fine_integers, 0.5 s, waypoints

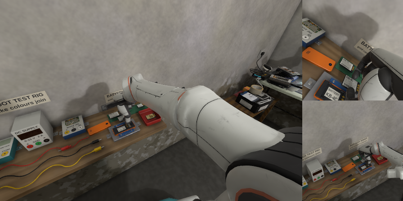R 545 160 48, 2 1 -100, 96 29 2, 15, tips 24 41 155, 25 89 157, 9 64 89, -14 60 80, -31 59 73. Camera 25 137 548, 77 -18 -61, -23 -97 0
54482,15958,4831,18646,25091,292,1486,2434,4051,15517,2465,8922,15674,937,6411,8893,-1402,6025,7957,-3120,5941,7252

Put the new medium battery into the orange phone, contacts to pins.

49969,17585,2686,18678,25209,168,0,2511,4784,15242,2567,8235,15357,939,6349,8923,-1407,5993,7943,-3018,5846,7330
